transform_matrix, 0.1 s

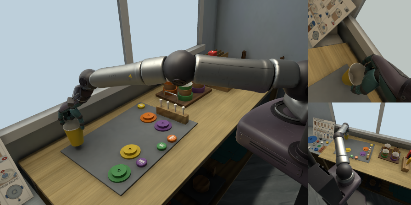R 623 565 125, 1 0 -100, 71 71 0, 45, tips 15 5 125, 15 88 125, 6 44 69, -10 40 61, -21 40 55. Base. Camera -215 655 645, 76 -43 -49, -52 -85 -5
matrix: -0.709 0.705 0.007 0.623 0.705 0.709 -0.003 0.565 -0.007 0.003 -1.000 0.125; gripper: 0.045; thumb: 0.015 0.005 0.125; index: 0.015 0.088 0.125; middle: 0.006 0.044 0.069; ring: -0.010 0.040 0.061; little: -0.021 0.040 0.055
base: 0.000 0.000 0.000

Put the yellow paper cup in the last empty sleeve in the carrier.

matrix: -0.684 0.730 0.006 0.631 0.730 0.684 -0.004 0.536 -0.007 0.002 -1.000 0.182; gripper: 0.030; thumb: 0.015 0.016 0.125; index: 0.016 0.078 0.125; middle: 0.006 0.044 0.066; ring: -0.010 0.040 0.058; little: -0.020 0.041 0.054
